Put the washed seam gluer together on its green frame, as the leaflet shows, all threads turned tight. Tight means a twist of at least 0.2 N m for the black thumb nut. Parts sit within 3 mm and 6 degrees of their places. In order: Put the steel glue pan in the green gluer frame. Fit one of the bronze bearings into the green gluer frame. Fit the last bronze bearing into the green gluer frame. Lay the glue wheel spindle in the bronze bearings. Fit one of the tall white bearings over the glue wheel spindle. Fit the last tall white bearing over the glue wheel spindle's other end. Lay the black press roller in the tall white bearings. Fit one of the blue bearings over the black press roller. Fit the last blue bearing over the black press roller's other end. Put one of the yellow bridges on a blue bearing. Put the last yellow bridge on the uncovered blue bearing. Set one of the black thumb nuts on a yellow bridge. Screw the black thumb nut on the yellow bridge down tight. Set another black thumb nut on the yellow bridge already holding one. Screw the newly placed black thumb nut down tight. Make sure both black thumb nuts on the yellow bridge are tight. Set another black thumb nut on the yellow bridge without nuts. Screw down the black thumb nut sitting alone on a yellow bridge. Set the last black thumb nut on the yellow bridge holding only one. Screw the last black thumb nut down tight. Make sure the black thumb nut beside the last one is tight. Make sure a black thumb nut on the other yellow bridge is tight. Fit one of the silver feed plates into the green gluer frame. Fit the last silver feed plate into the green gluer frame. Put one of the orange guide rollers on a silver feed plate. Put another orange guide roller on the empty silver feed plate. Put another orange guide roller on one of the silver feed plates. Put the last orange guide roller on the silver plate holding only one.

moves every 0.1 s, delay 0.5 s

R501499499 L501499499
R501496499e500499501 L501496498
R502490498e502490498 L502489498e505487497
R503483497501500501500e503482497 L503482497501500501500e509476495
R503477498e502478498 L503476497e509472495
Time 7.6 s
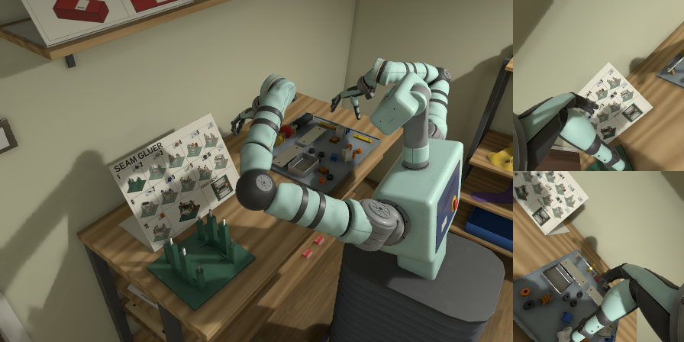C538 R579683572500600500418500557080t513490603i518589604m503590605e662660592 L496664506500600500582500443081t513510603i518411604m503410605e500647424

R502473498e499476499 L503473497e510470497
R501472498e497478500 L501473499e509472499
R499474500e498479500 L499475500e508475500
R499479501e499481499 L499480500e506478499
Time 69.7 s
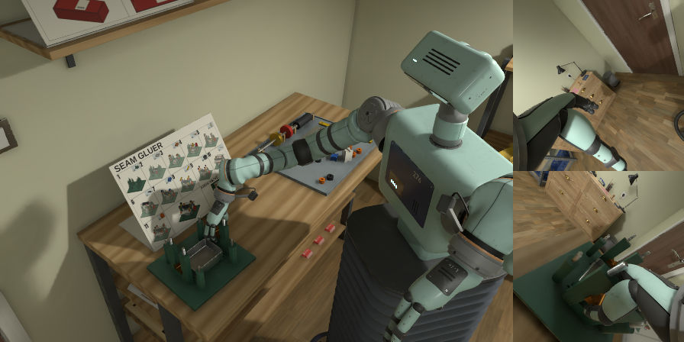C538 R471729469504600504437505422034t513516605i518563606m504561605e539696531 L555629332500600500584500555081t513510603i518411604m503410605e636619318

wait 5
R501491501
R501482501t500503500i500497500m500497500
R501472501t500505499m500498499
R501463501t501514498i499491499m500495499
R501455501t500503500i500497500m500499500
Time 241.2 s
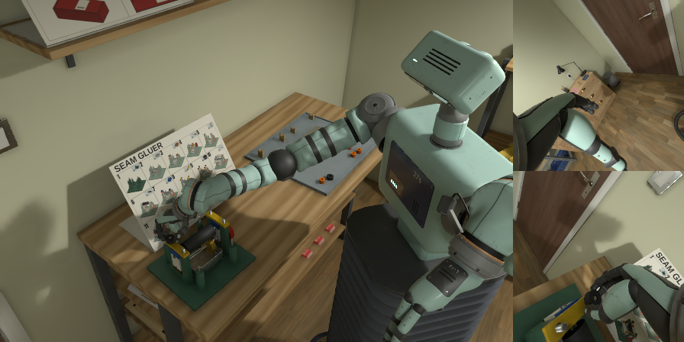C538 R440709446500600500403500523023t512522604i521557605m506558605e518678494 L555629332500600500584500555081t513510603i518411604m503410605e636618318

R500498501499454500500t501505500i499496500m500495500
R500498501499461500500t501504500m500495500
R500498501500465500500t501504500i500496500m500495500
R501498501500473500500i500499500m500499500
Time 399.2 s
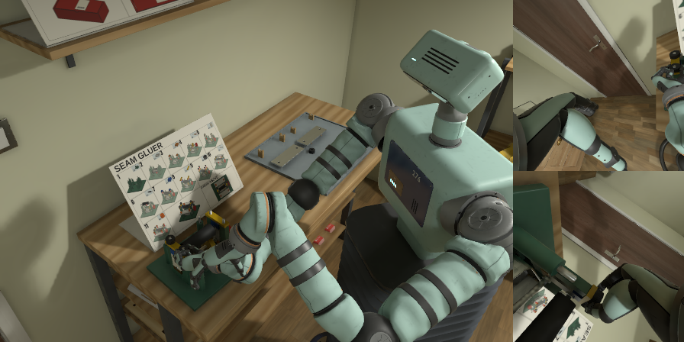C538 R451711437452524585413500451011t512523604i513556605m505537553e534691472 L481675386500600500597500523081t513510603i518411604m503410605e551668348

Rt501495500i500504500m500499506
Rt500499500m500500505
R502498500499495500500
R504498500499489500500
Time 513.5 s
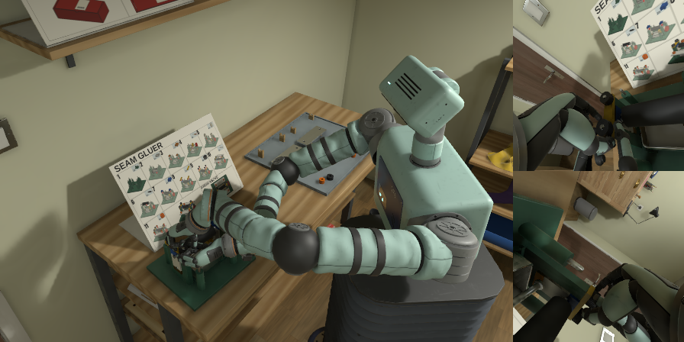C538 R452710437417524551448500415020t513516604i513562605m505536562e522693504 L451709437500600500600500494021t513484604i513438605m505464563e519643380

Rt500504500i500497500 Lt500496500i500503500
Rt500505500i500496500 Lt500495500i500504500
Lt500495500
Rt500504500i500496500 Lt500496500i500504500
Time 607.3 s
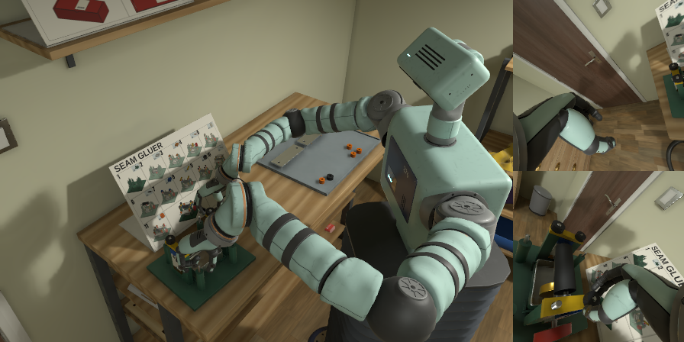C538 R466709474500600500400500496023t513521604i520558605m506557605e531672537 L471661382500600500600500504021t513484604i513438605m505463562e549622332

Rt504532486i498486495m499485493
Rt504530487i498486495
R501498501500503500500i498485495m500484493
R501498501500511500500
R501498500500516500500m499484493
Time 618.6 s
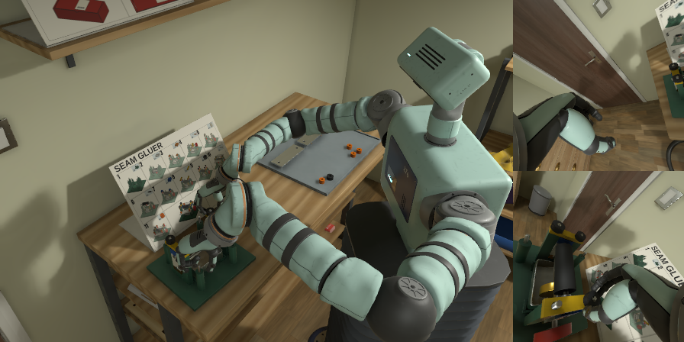C538 R465709474500600500400500496023t513521605i520556605m505557605e531672537 L471661382500600500600500504021t513484604i513438605m505463562e549622332

R502499500500504500500t502521493i498490497m500491496
R501498500500512500500t502522492i498489497m499490496
R501498500500517500500t503522492
R501498501500518500500t505525490i498487496m499488495
R501498501500517500500t507528489i498486495m500487494
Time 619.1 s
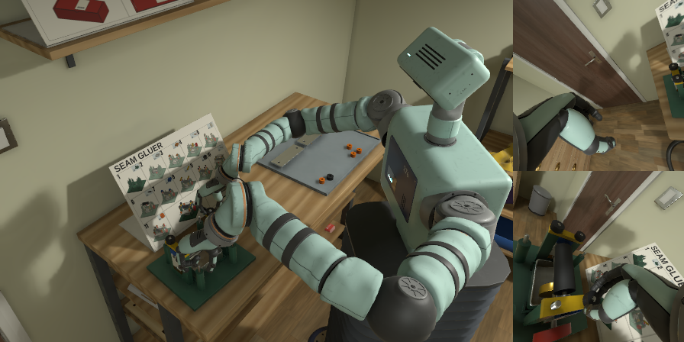C538 R465709474500600500400500496019t513522604i520555605m505554605e531672537 L471661382500600500600500504021t513484604i513438605m505463562e549622332

R501499501500517500500t508530487i498485494m500485493
R501499501500518500500
R501498500500518500500t510529487
R501498500501513500500t512529487m498485493
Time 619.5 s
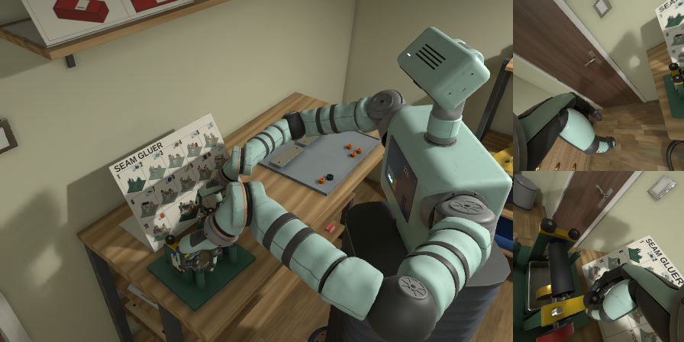C538 R465709474500600500401500515018t510524604i520554605m505555605e530673533 L471661382500600500600500504021t513484604i513438605m505463562e549622332

hold
hold
Rt516529487
hold
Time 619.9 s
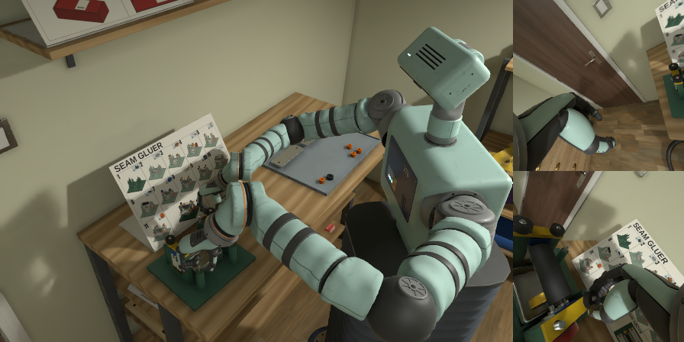C538 R465709474500600499409500540016t507525603i522552605m507554605e528674527 L471661382500600500600500504021t513484604i513438605m505463562e549622332

hold
Rt517529487i495486495
hold
Rt518530486i496485494
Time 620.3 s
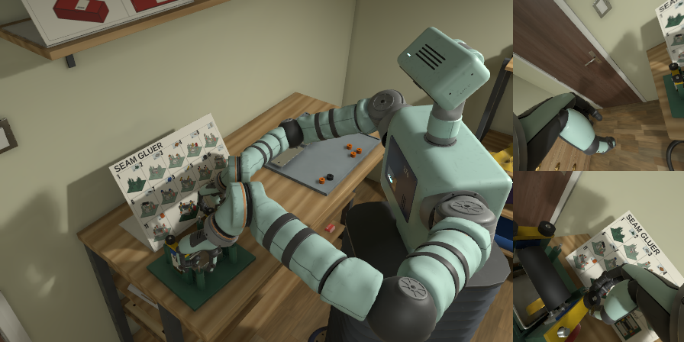C538 R466709474500600500412500547015t506525603i522552605m506554605e528674526 L471661382500600500600500504021t513484604i513438605m505463562e549622332

hold
Rt510530486
hold
hold
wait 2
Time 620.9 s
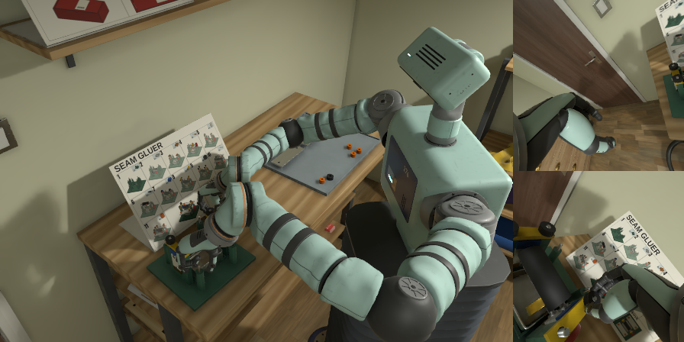C538 R465709474500600500412500547017t513524604i520553605m505554605e528674526 L471661382500600500600500504021t513484604i513438605m505463562e549622332

Rt509529487i497486494m499486493
Rt505515496i498493498m500493497
Rt500499500i500501500m501500500
Rm500501500
Rt501499500i500502500m500501500
Rt501499500i500502500m500502500
Rt501498500i500503500m500503500
Rt500494500i500507500m500506500
Rt500495500i499505500m500504500
Rt500498500
hold
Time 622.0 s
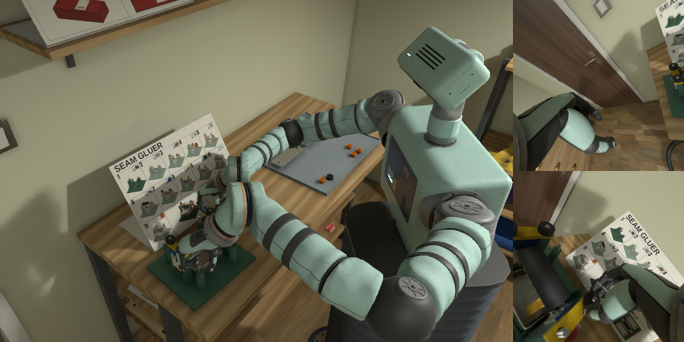C538 R465709474500600500412500547023t513521605i521556605m505556605e528674526 L471661382500600500600500504021t513484604i513438605m505463562e549622332

Rt500501500
hold
hold
hold
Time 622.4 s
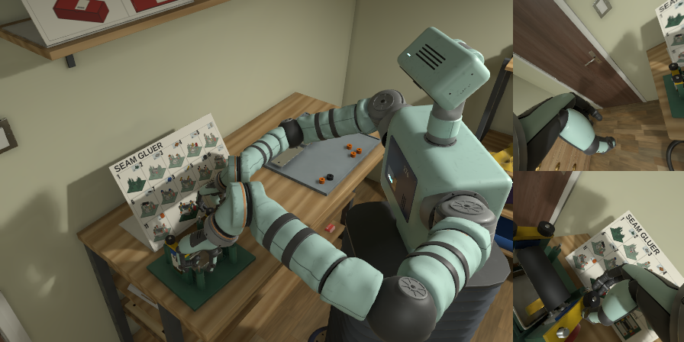C538 R465709474500600500412500548032t513516605i520561605m505561605e528674525 L471661382500600500600500504021t513484604i513438605m505463562e549622332

Re506516492
Re512532483
Re515536477
Re516533474
Re516529471
Re515523471
R502500501500501501500
Re503504494
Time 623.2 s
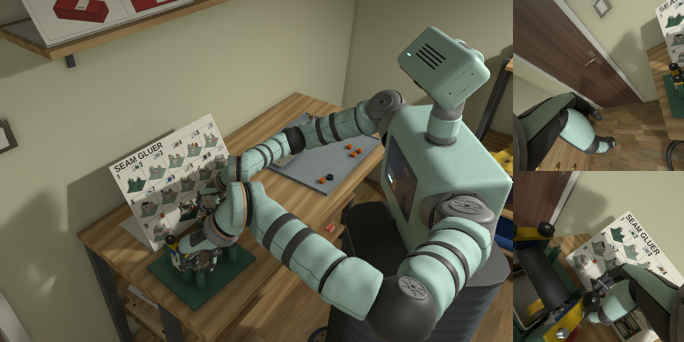C538 R465709474500600500412500547032t513517605i520562605m505561605e532685519 L471661382500600500600500504021t513484604i513438605m505463562e549622332

hold
hold
hold
R501490501
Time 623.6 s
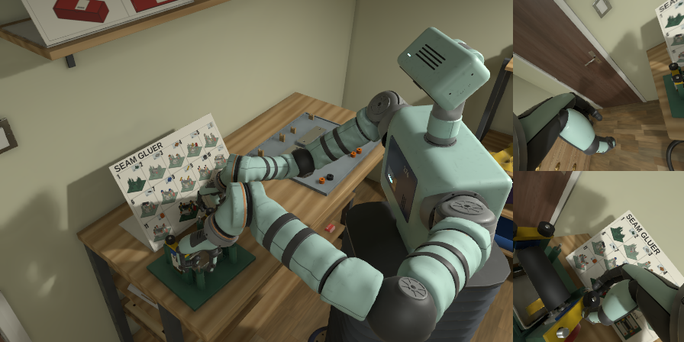C538 R465709474501600500412501547032t513517605i520562605m505561605e537694510 L471661382500600500600500504021t513484604i513438605m505463562e549622332

R501482503
R503479513500499500500
R504480526
R506487540500498500500
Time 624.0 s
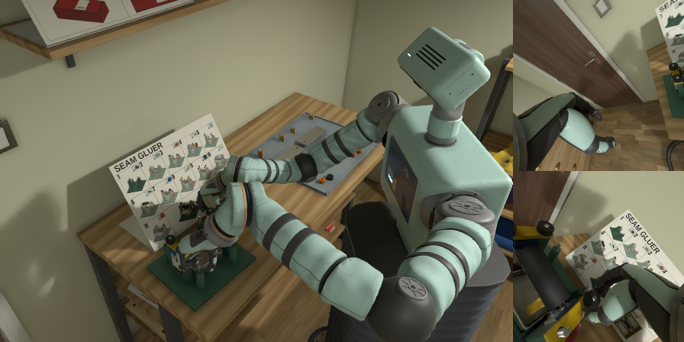C538 R466709474500600500412500548032t513517605i520562605m505561605e538695508 L471661382500600500600500504021t513484604i513438605m505463562e549622332

R507495550500497500500e509503537
R507498554501497500500e511501543
R508499554501497500500e514500541
R512500552500497500500e518501539
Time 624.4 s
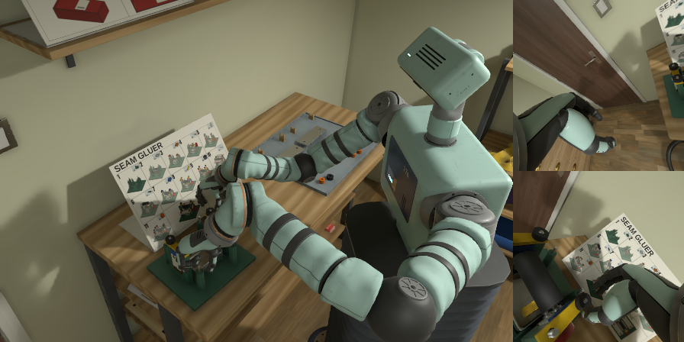C538 R466702478500600500412500547032t513517605i520562605m505561605e538695509 L471661382500600500600500504021t513484604i513438605m505463562e549622332

R516501551500497500500e523502538
R523504547500497499500e529504536
R530507543500497499500
R537509538500497500500
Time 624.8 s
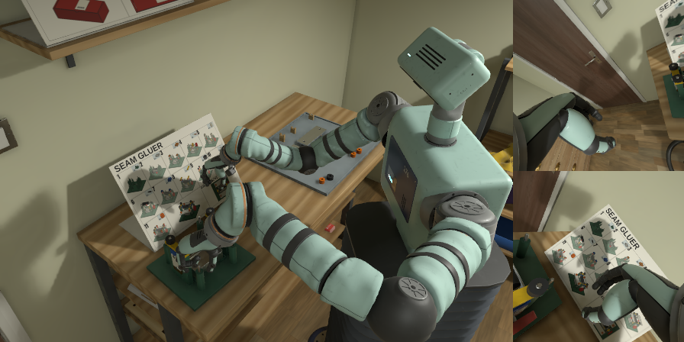C538 R468700500500600500410500544032t513517605i520562605m505561605e544696527 L471661382500600500600500504021t513484604i513438605m505463562e549622332

R541511533501497500500
R544512528501497500500
R546513523500497499500
R548514519500497499500
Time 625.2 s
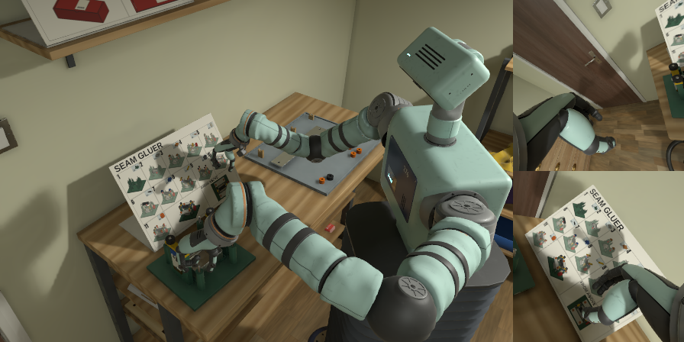C538 R477702522500600500408500539032t513517605i520562605m505561605e557698543 L471661382500600500600500504021t513484604i513438605m505463562e549622332

R549515516500497499500
R549516514500497499500
R550516513500498500500e561501496
R550515513500498500500e562498490
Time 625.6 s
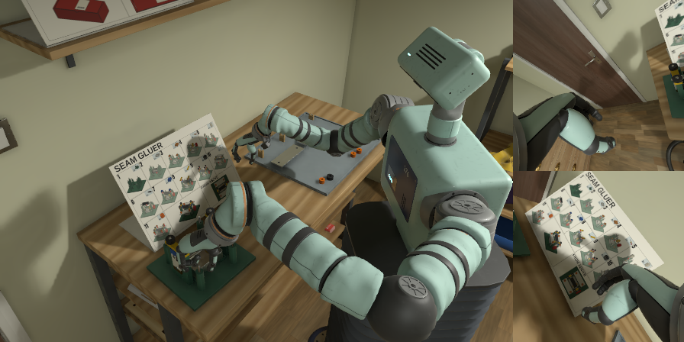C538 R495707536499600500406499534032t513517605i520562605m505561605e580701554 L471661382500600500600500504021t513484604i513438605m505463562e549622332

R550515513500497499500e562493487
R550515513500497499500e562489483
R550516513500497499500e560485478
R550515514500498500500
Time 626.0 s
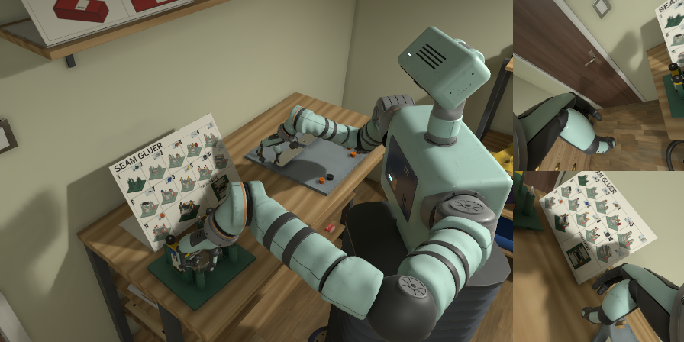C538 R516714543500600500404500529032t513517605i520562605m505561605e607702556 L471661382500600500600500504021t513484604i513438605m505463562e549622332

R549515514500498500500
R547514512501497499500
R543513511501497499500
R535513509500498500500e527482478
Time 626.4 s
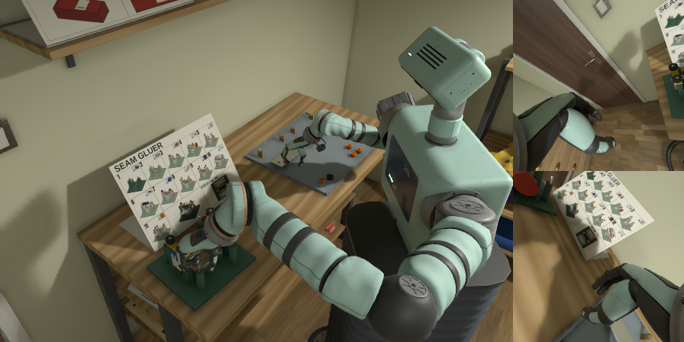C538 R536721548500600500403500526032t513517605i520562605m505561605e629699550 L471661382500600500600500504021t513484604i513438605m505463562e549622332

R526512507e517489482
R515512504e508496489
R506512501e501502494
R502507500e498503498
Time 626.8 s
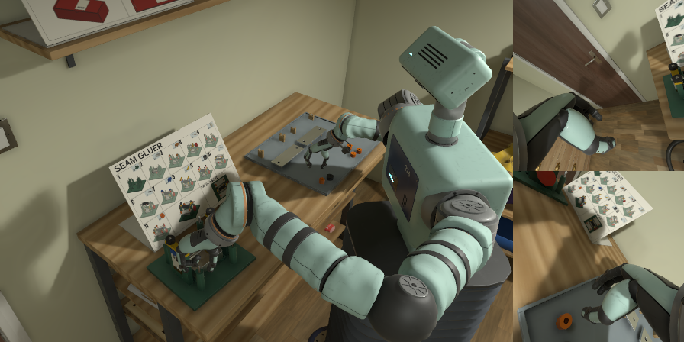C538 R560728555500600500402500521032t513517605i520562605m505561605e656686536 L471661382500600500600500504021t513484604i513438605m505463562e549622332

R500501500500499500500e499501500
hold
hold
R501499500
